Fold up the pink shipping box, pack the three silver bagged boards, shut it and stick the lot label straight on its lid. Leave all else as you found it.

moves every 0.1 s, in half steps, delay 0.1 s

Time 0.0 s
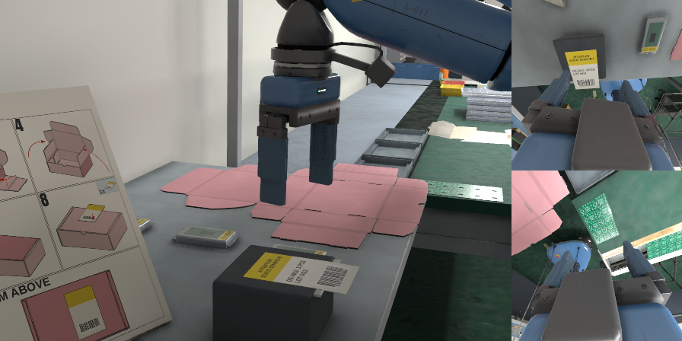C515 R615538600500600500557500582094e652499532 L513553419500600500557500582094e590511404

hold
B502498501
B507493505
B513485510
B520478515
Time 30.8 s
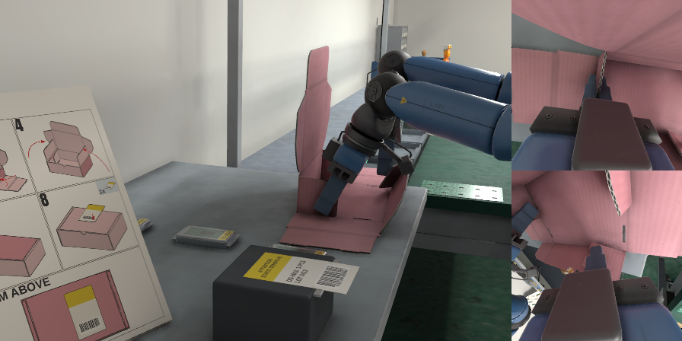C515 R565583551486587452524550583000e643536541 L530589512459590513530500595007e605537443

hold
hold
hold
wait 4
R488496527
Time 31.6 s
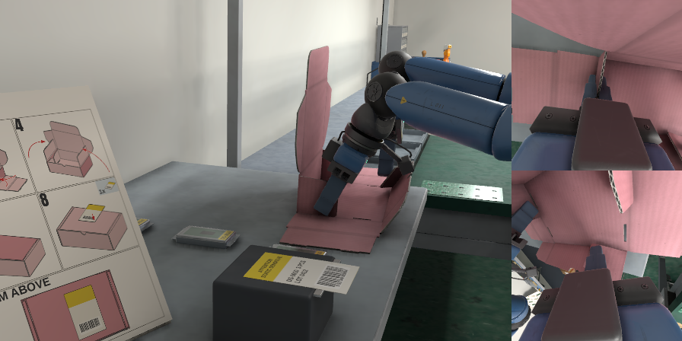C515 R565583551486587452524550583000e643536541 L530589512459590513530500595007e605537443

R479492553
R485492559
R496492550503500501507
R499476535515504510500
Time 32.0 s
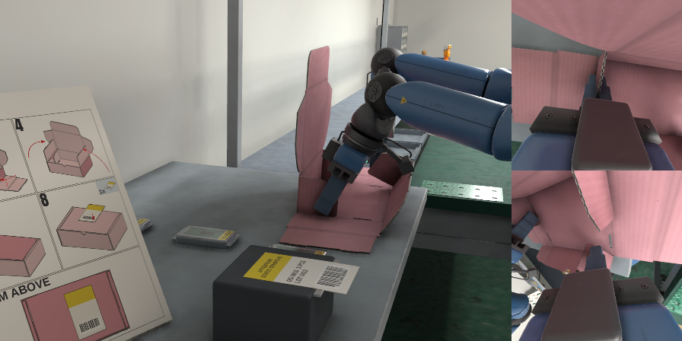C515 R562581562486587453524550583000e638535547 L530589512459590513530500595007e605537443

R494460522527508519512
R489456513532508523500
R485460506534510527520
R484474504536510528500
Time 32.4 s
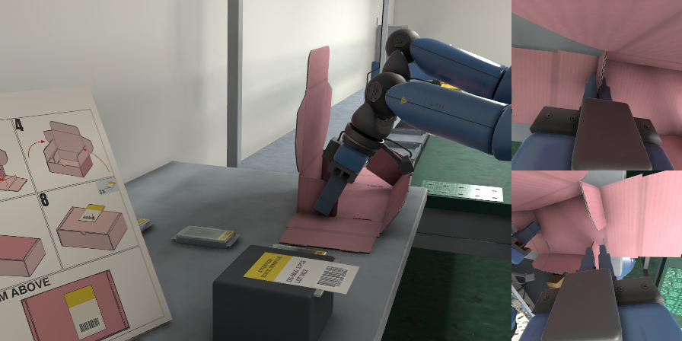C515 R561572566467591475523533591022e646537541 L530589512459590513530500595007e605537444

R484486504535510526510
R481494504535510526500
R480498502536510528510
R484498500534508527500
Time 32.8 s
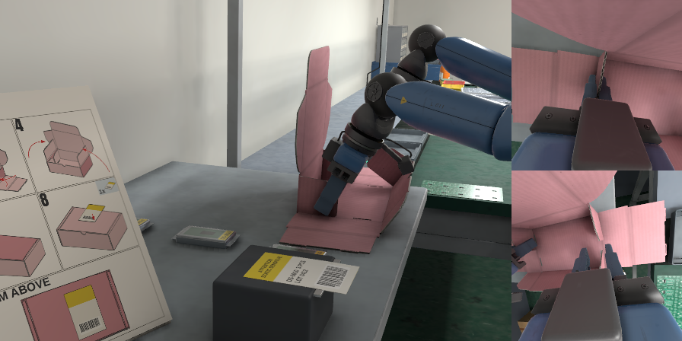C515 R557570566448586503525512596042e658538533 L530589512459590513530500595007e605537443

R487498501529508523500
R489498501518506515500
R494500501509502508500
hold
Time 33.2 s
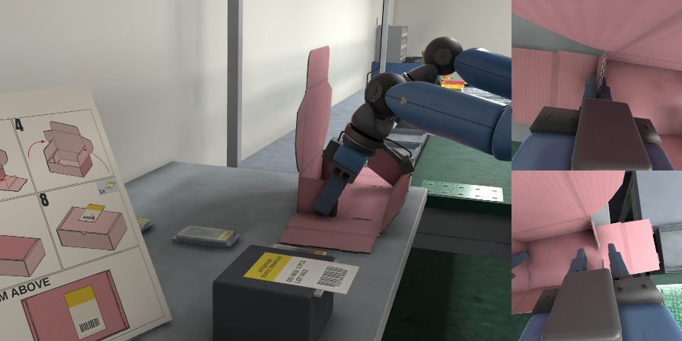C515 R555569566439577518528500596042e666537531 L530589512459590513530500595007e605537443

hold
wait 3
R497502499
hold
hold
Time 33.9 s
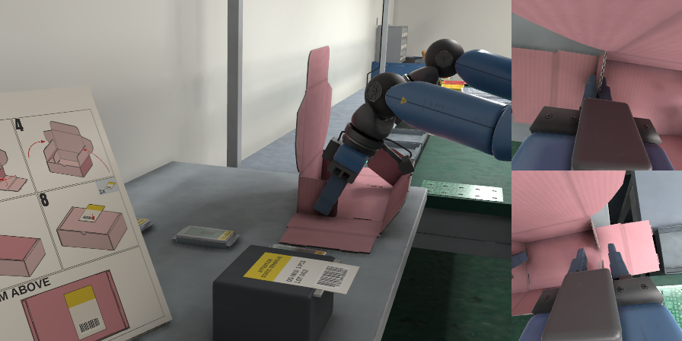C515 R555569566438577518528500596042e666537531 L530589512459590513531500595006e605537443

R498500501
hold
R500508500
R510542497
R519576496
R512572498
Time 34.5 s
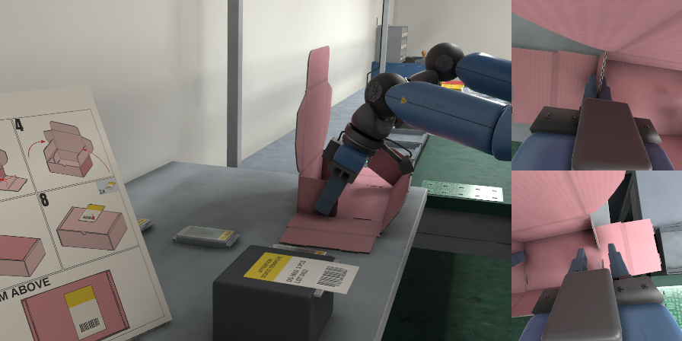C515 R556576566438577518528500596042e669537530 L530589512459590513531500595006e605537443

R498548501500500500496
R483528503
R473514506500500500494
R467508507500500500496
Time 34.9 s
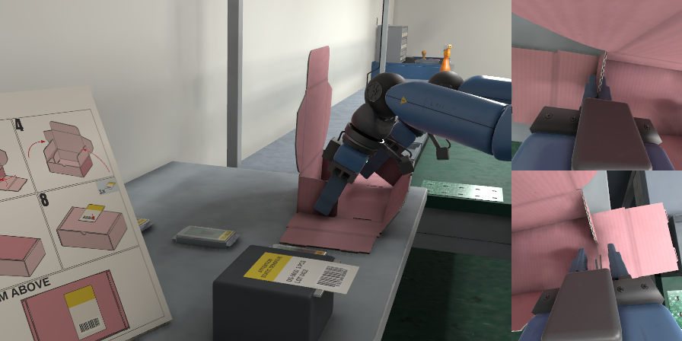C515 R555585566438576518528500596036e666537531 L530589512459590513531500595006e605537443

R467510507
R468514509
R468516509500500500494
R473516509
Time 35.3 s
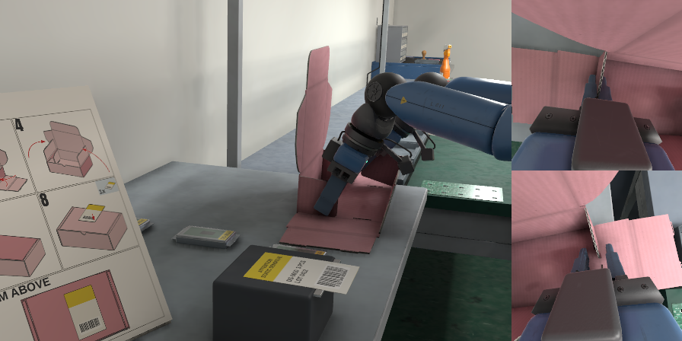C515 R548586568439577518528500596028e659538533 L530589512459590513531500595006e605537443

R480516505501500502494
R488512502
R494514501500500500494
hold
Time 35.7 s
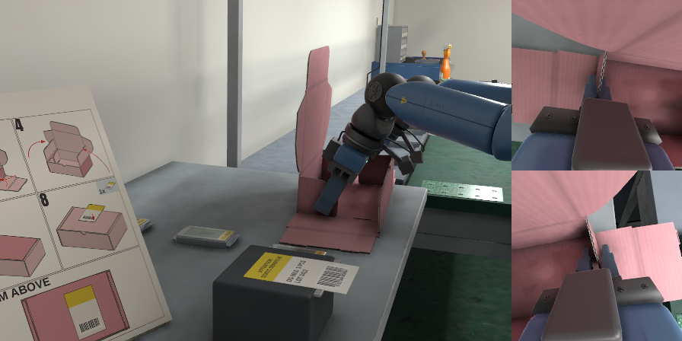C515 R545588569439577518528500596017e656538534 L530589512459590513530500595007e605537444

R496512500499500503494
hold
R497512499501500502496
hold
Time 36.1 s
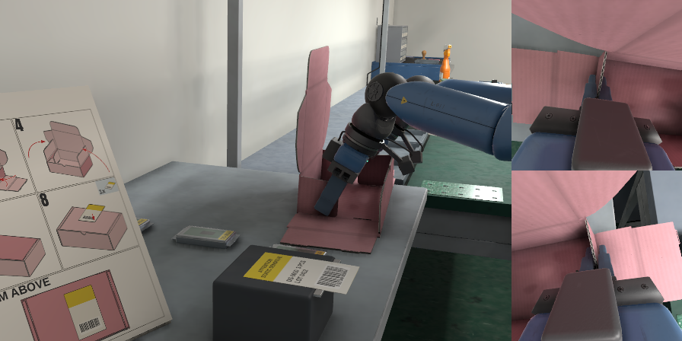C515 R544588569439577518528500596008e656538534 L530589512459590513530500595007e605537444

R497512499498500501497
hold
hold
hold
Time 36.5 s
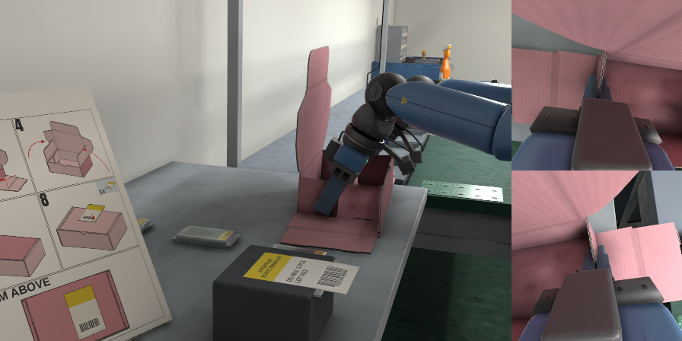C515 R544588569438577518527500596007e656538534 L530589512459590513530500595007e605537444

L502510499499502498510
L502506499499502498511
L502502499
L503492498
L518458492
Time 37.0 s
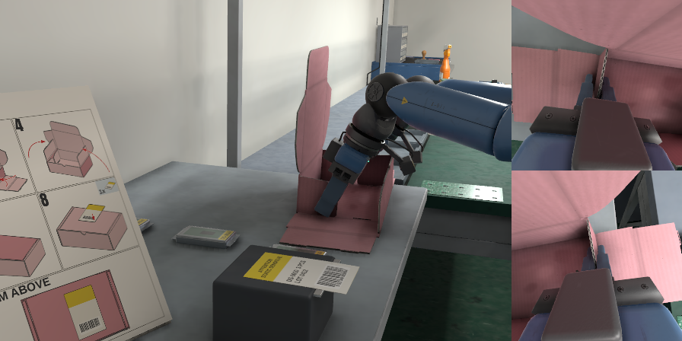C515 R544588569438577518528500596007e656538534 L531588512459590513531500595018e606537443

L537436484501500497497
L540446477507502487500
L535468473514504476493
L532482471517504470500
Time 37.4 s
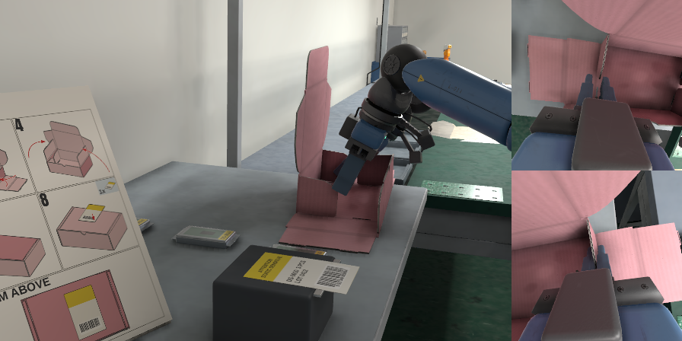C515 R544588569438577518528500596007e656538534 L539577507468593519532491594018e610538437

L531484469519504469500
L531484466520504470500
L532484468520504470497
L532484468519504469497
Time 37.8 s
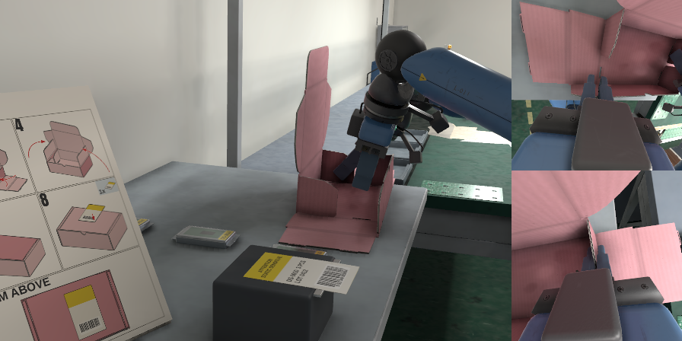C515 R544588569438577518528500596007e656538534 L547573499491593535531470590005e615538434

L532486468519504469497
L537492472518504471500
L541500479514504476500
L550524490508502486500
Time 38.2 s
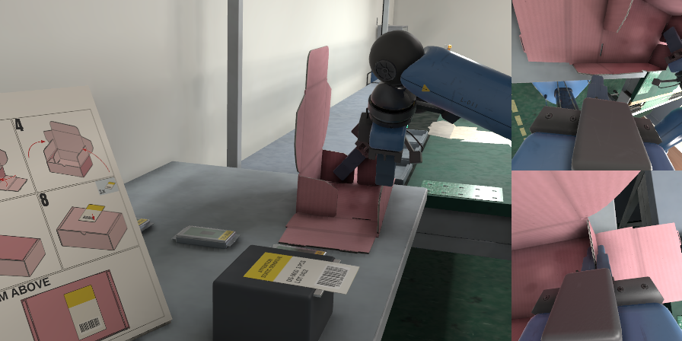C515 R544588569438577518528500596007e656538534 L555571493511587547525452584000e619537433

L554550502
L525564504
L485562502
L452540500
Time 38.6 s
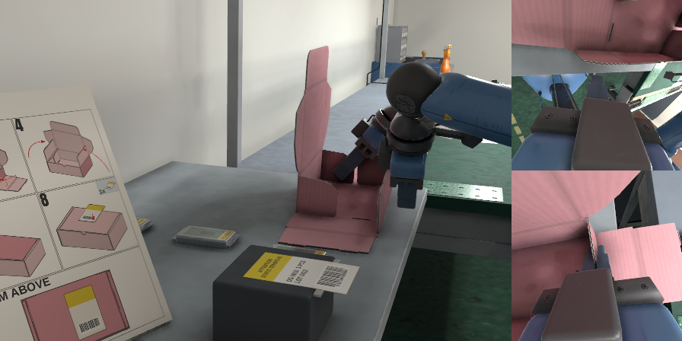C515 R544588569438577518528500596007e656538534 L561583493513587548524450583000e625536430

L432516502
L433506515
L440504532
L452504550
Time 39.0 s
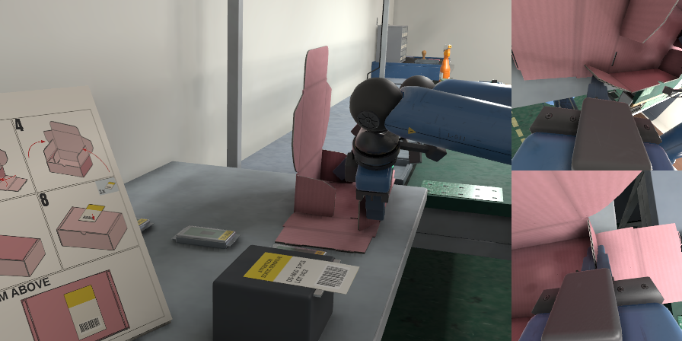C515 R544588569439577518529500596007e656538534 L547585496514586548524450583000e612538436

L466504563
L487500562500500500500
L504496555
L515496547
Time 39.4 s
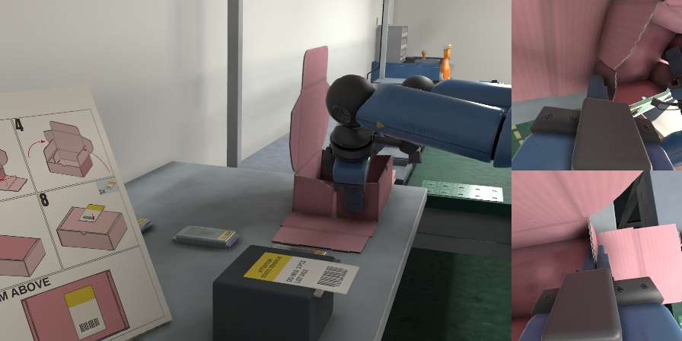C515 R544588569439577518529500596007e656538534 L544585509514587548524450583000e605537440

L520494539
L525496532
L527498524
L523500517
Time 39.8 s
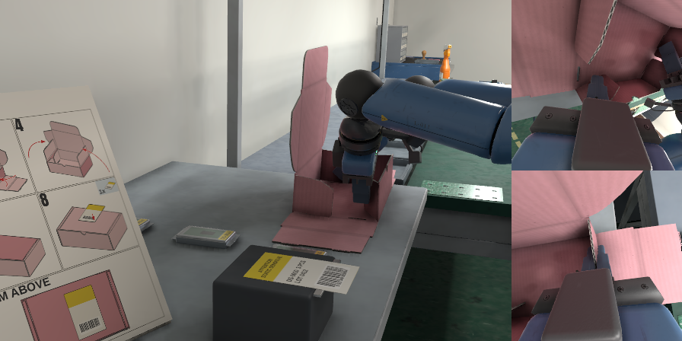C515 R544588569439577518529500596007e656538534 L549584516513587548524450583000e606537441

L519500510
L512500505
hold
hold
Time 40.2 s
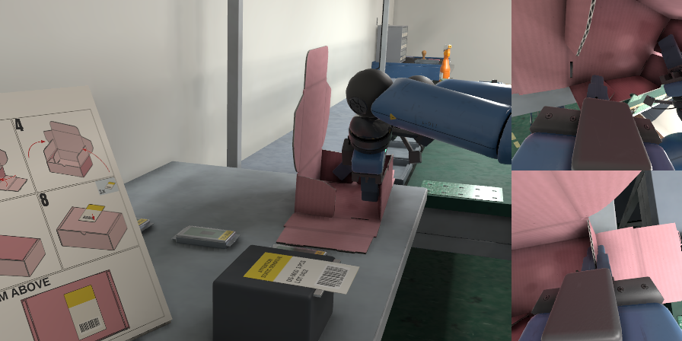C515 R544588569439577518528500596007e656538534 L552584517513587548524450583000e607537440

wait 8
L498502501
hold
hold
L499500503
hold
hold
L472502486
L447504468500502500500
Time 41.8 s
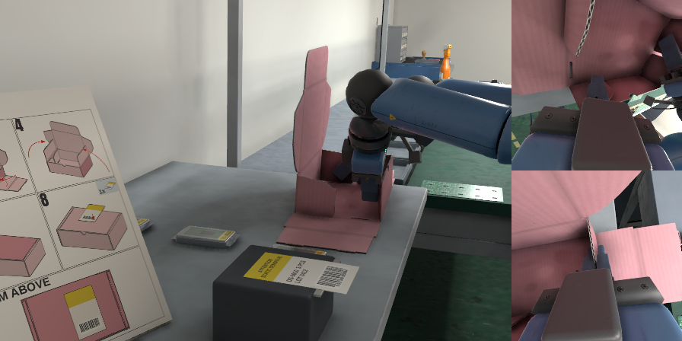C515 R544588569439577518528500596007e656538534 L551584517514587548524450583000e606537440

L451502459
L464500452
L454494439501496506500
L436490428501492511500
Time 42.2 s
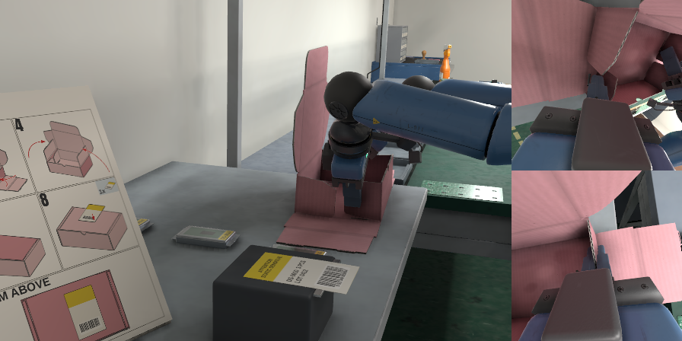C515 R544588569439577518528500596007e656538534 L541584507513586549525450583000e604537440

L424488423502492512500
L423488424503492514500
L428490421505492513500
L437494416506492510500
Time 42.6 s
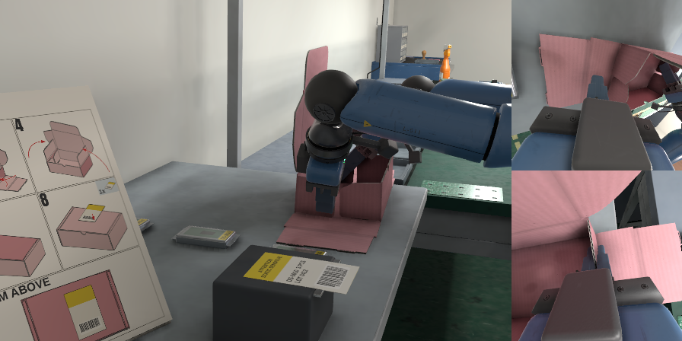C515 R544588569439577518528500596007e656538534 L525582489502585552525449583000e601537439

L450502411511494507500
L464510412515496503500
R501512502495500503500 L482512448512496500500
R502512503489500504500 L495510487504498500500
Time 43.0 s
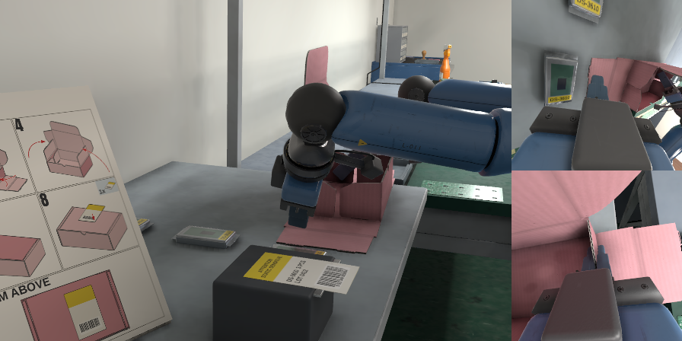C515 R544588569438577517528500596007e656538534 L515582470496580560524442578000e598537436

R502512503484500504500 L500510504502500499500
R502512503482500505500 L499510507503500498500
R502512503484502504500 L498510505503500498500
R502512503487502505500 L500510509505500497500
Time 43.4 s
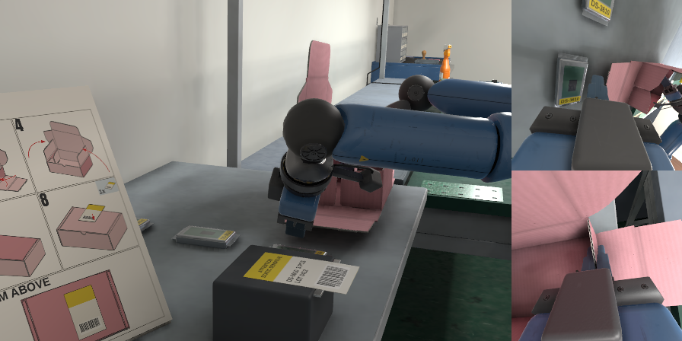C515 R544588569436576508528513595007e655538535 L516584470497578563523440576000e597537436

R501512502490500503500 L509510536516500496500
R501512502497500502500 L518508564524500493500
R500512500506500499500 L516496553519500494500
R500512500512500498500 L509484527514500497520
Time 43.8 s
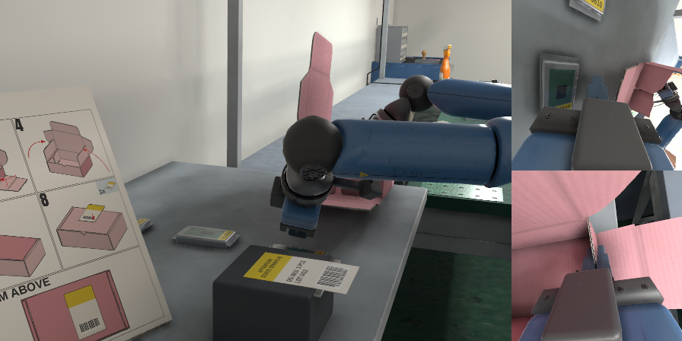C515 R544588569435576505527517595007e655538535 L518586479500570572520430568000e598537437

R501514497514500497500 L504478516511500496500
R501514497516500496500 L504476516510500497540
R501514497516500496500 L507458524506500499540
R501514497514500497500 L510444534502500499540
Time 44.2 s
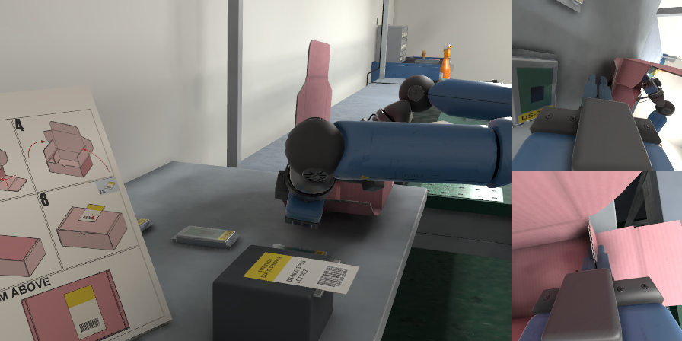C515 R544587569437576514528505596007e656538534 L520581483501564577519424562022e599537437

L514446549500500500538
R502514499503500498500 L518456564497500502529
L517474571487500505500
L519488574479498507503
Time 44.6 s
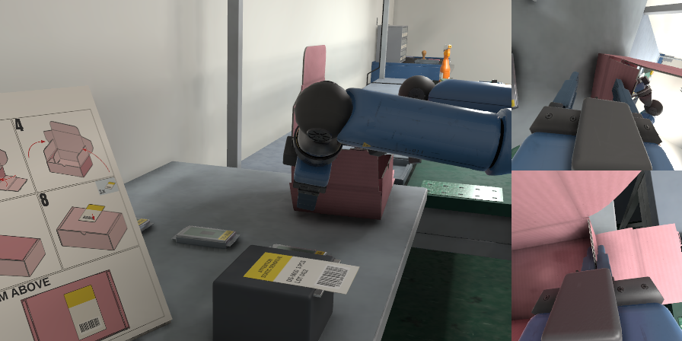C515 R544587569438576518528501596007e656538534 L523570495500566575520426565072e602537438

R503514501 L520498572473494513500
L518506565467494519500
L516512557463492523500
L512516550462492526500
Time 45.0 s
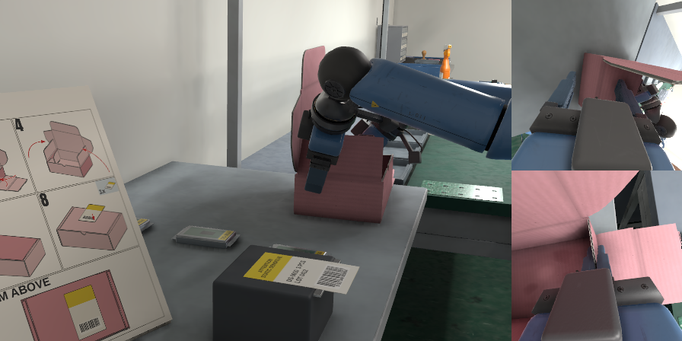C515 R544587569438576518528500596007e656538534 L527570509488581558524446581074e604537440

L509522541464492530500
L506528531466494533493
L504536519467494535500
L501540511469496534500
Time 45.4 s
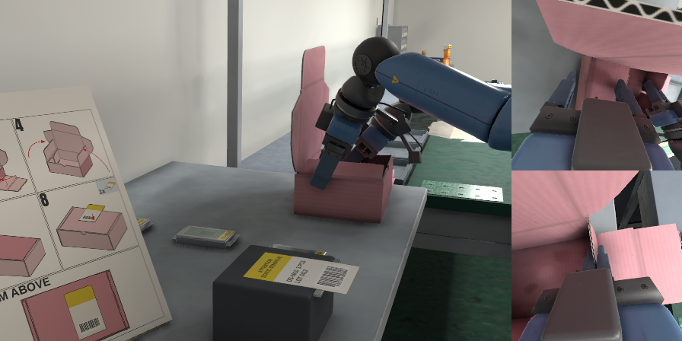C515 R544587569438576518528500596007e656538534 L530574517464587533528476593075e606537442

L500544500473498529500
L495544491478498526500
L493534483486500515493
L494522481
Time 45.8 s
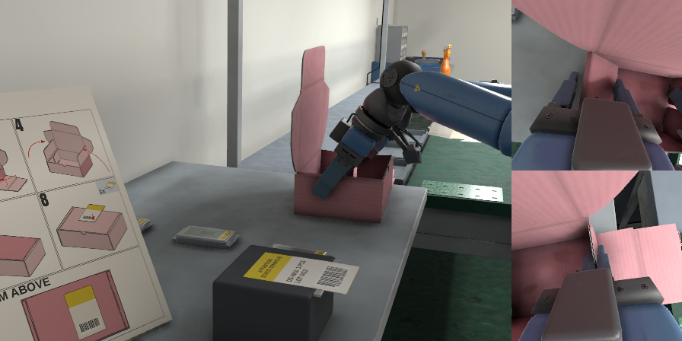C515 R544587569438576518528500596007e656538534 L530582517445582517528499596062e608537442

L494512481499500498493
L496506484
L496502489500500500493
L496502493498500501500
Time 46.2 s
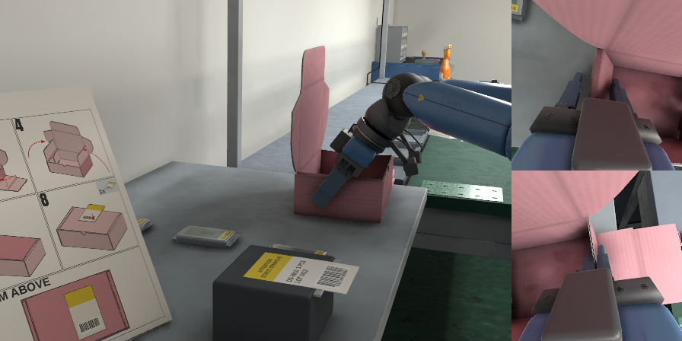C515 R544587569438576518528500596007e656538534 L529584514445582517529500596048e609538440

L496502498497500499493
L497502499496498500500
L497502499488498502493
L498504497482500505500
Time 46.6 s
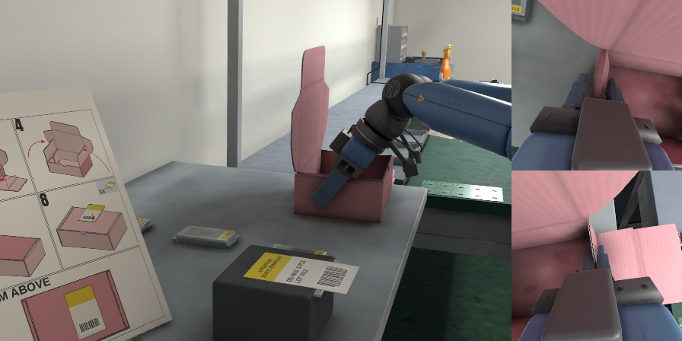C515 R544587569438576518528500596007e656538534 L529584513444582514528503596035e608537441

L498504497481500506493
L498504497480500505500
L497504499488500502493
L498502501500500500500
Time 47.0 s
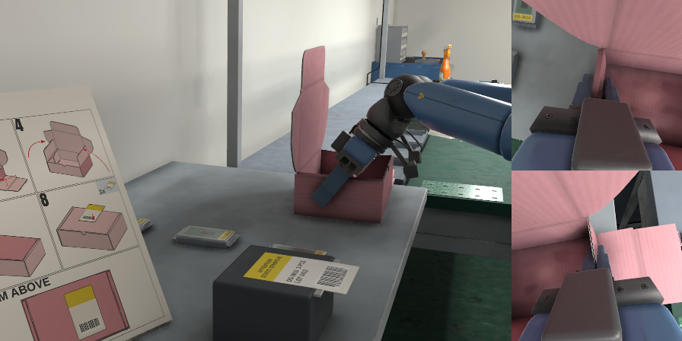C515 R544587569438576518528500596007e656538534 L528585512441581503528517595022e606537444

L499502503510500497493
L500500504516500496500
L498500505519500494493
L498500505518500495500
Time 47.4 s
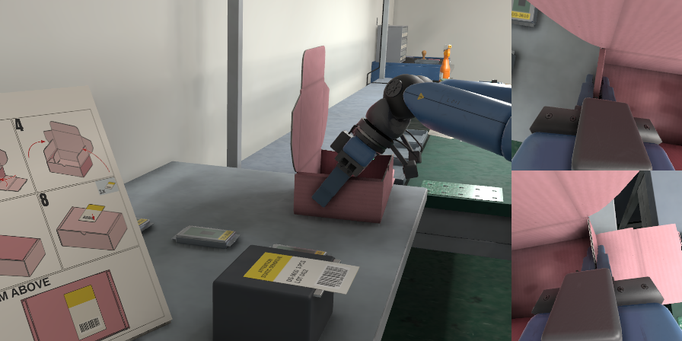C515 R544587569438576518528500596007e656538534 L528585513443582511528507596015e608537441

L499500503510500497495
hold
L498500501500500500495
L498500501500500500504
L498500501500500500508
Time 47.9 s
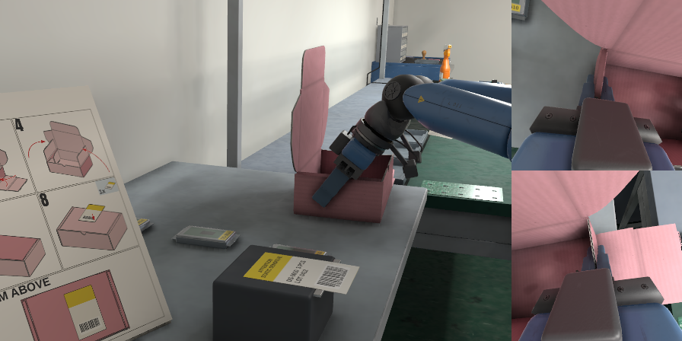C515 R544587569438576518528500596007e656538534 L529585513445582516528500596012e609538440

L498502501
L498504501
L498506501
L498510501
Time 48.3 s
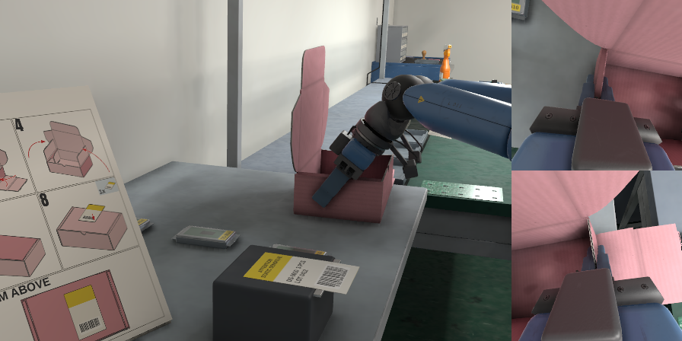C515 R544587569438576518528500596007e656538534 L529585513445582516528500596013e609537440

L498522501
L498534501
L500542500499500498508
L500542500
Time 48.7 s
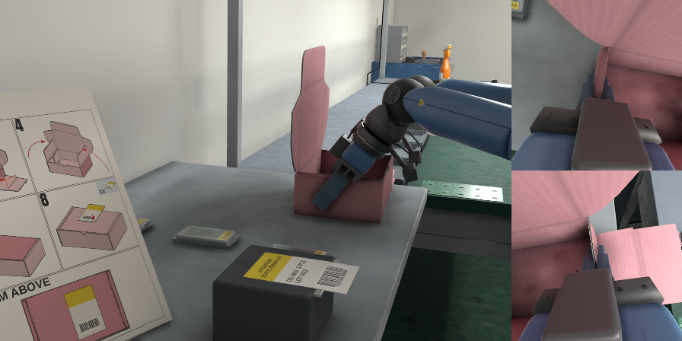C515 R544587569438576518528500596007e655537534 L529587513445582516528500596014e608537440

L498546501
L498548501
hold
L496538500
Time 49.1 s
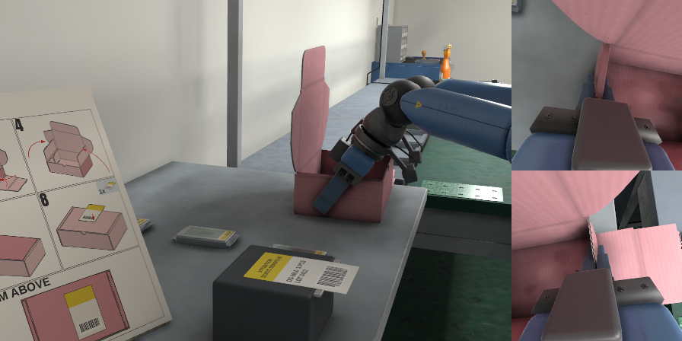C515 R544587569438576518528500596007e655537534 L529588513447584516528499596014e608537441

L496524500
L494510501
L494506501
L495506503
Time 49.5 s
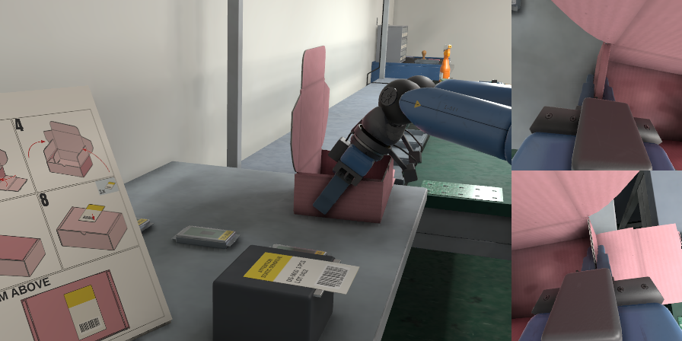C515 R544587569438576518528500596007e656538534 L529588513448584516528500596014e608538441

hold
hold
L497512502496500509504
L496514500492500509500
L496518500487500510500
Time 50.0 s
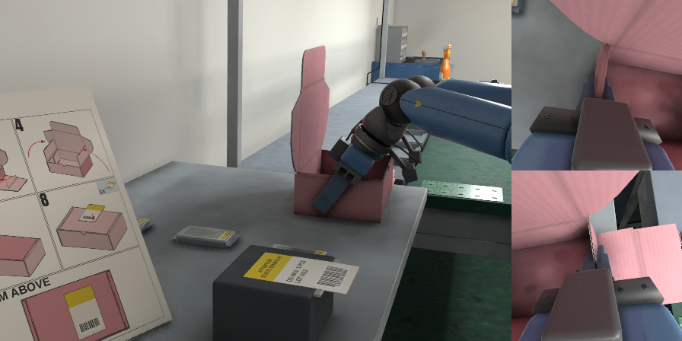C515 R544587569438576518528500596007e656538534 L529588513447583515529501596014e608537441

L496520500485500511500
L496524500484498512500
L495526498482498513500
L496520500487496510500
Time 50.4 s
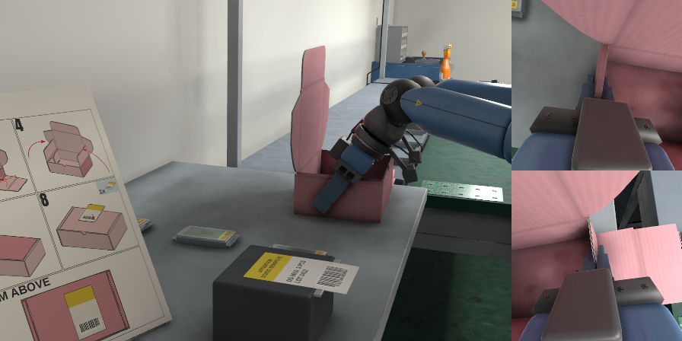C515 R544587569438576518528500596007e656538534 L529588513445583511530507595015e607537442

L496514500497496506504
L497508502501496506500
L497500502503498505500
L496494505505498504504
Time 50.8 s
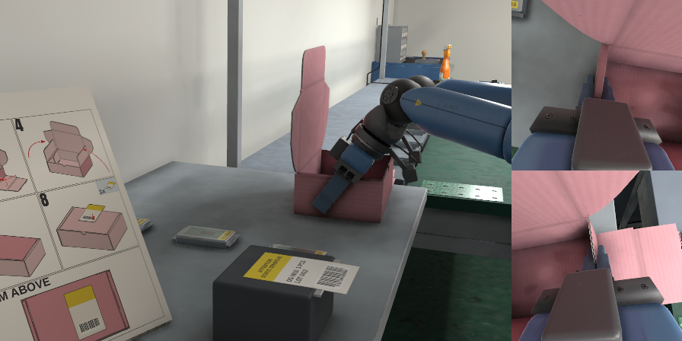C515 R544587569438576518528500596007e656538534 L529588513446583513529504596014e608538441

L496488505507500505500
hold
L498494504505502504509
hold
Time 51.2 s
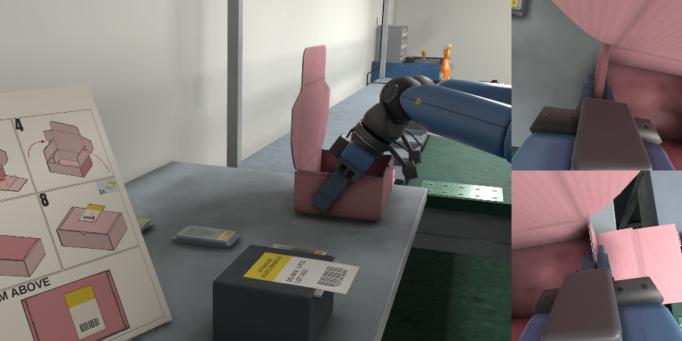C515 R544587569438576518528501596007e656538534 L529586513446583514528501596013e608538441

L498498504505502504510
L499498503505502504505
L500502500501500502500
hold
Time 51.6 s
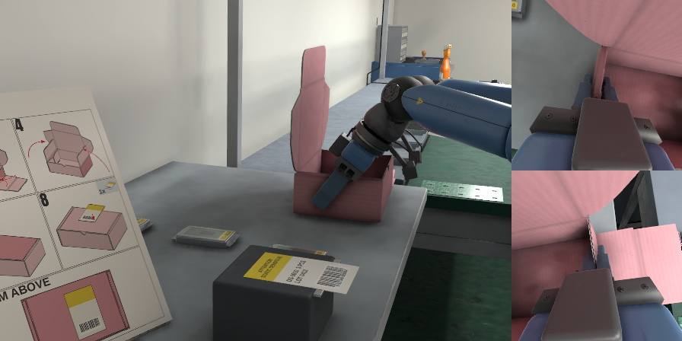C515 R544587569438576518528500596007e656538534 L529586514445582516528500596023e609537440

hold
hold
hold
hold
L498496501
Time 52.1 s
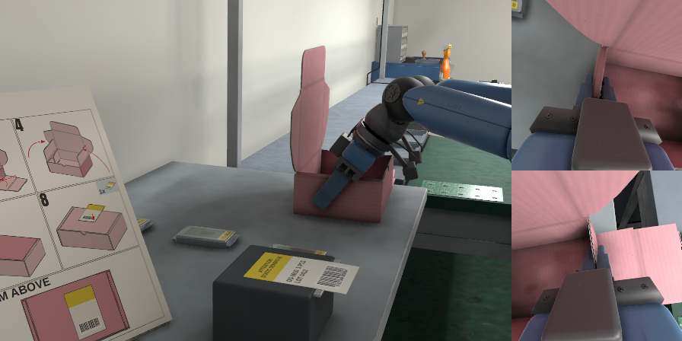C515 R544587569438576518528500596007e656538534 L529586514445582516528500596019e609537440

L498492501500500500493
hold
L497500499
hold
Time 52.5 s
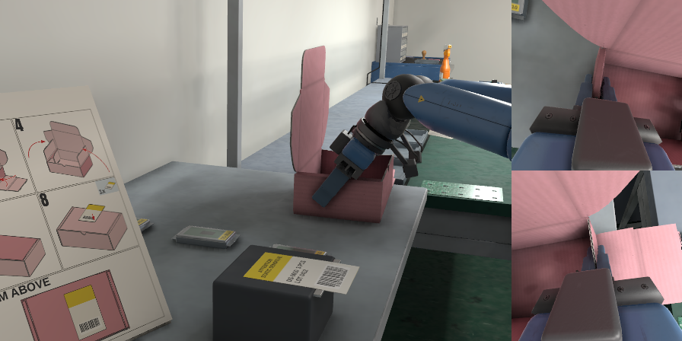C515 R544587569438576518528500596007e656538534 L529585514445582516528500596016e609538440

hold
hold
L498502501500500500495
hold
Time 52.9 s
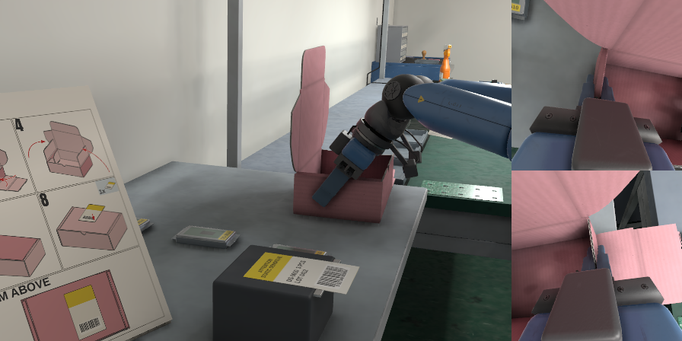C515 R544587569438576518528500596007e656538534 L529585513445582516528500596013e609538440

L498502501500500500495
L498502501500500500504
hold
L497502499494500501500
L499502498486500503500
L498502497478500506500
